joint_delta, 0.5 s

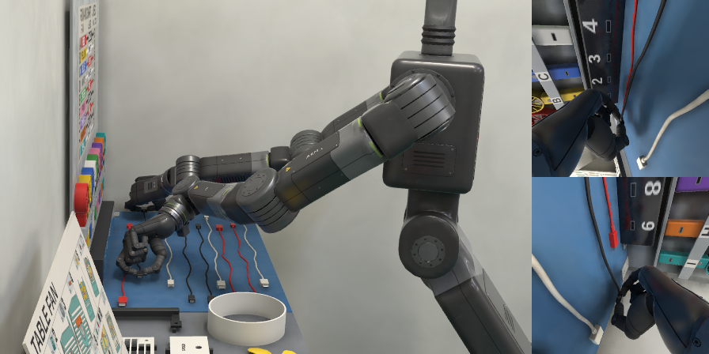R joints 50 7 -28 35 -25 -37 -2, 720 -298 16, 30 -70 -64, 92 39 0, 4, tips 17 33 107, 18 61 108, 6 45 63, -10 42 56, -22 42 51. L joints 52 0 -67 50 -9 -102 46, 545 166 17, -25 72 -65, -95 -32 0, 1, tips 18 -36 106, 18 -60 108, 6 -44 63, -10 -42 56, -22 -41 51. Torso joints 340. Base. Camera -13 1591 601, 20 -95 -23, -97 -22 6

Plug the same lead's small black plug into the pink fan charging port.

R445570509775682375295496t502513492i503486491m500501499r500501498l500501499 L534553494689508453386499t501489494i503513493m500499498r500499498l500499499 B500500500
